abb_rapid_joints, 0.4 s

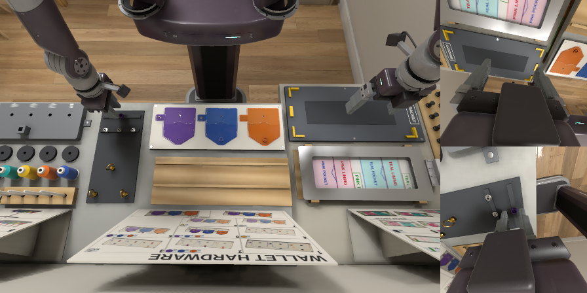R joints 21 17 34 116 1 12 68, 327 -291 55, 0 0 -100, -100 0 0, 25. L joints 35 19 18 99 0 45 -35, 378 411 177, 0 0 -100, 0 -100 0, 94. Torso joints 749. Base. Camera 654 41 682, -32 -1 -95, -1 100 0
T_ROB_R: MoveAbsJ [21.2,17.1,34.3,116.2,0.8,12.1,68.0], vmax, fine, tool0;
T_ROB_R: g_MoveTo 24.6;
T_ROB_L: MoveAbsJ [35.0,18.6,17.8,99.0,0.0,44.7,-35.0], vmax, fine, tool0;
T_ROB_L: g_MoveTo 94.0;
Set_torso [748.9];
Set_base [0.0,0.0,0.0];

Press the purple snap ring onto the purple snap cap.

T_ROB_R: MoveAbsJ [21.4,20.8,36.3,114.1,2.3,8.9,65.9], vmax, fine, tool0;
Set_base [0.1,0.2,0.0];
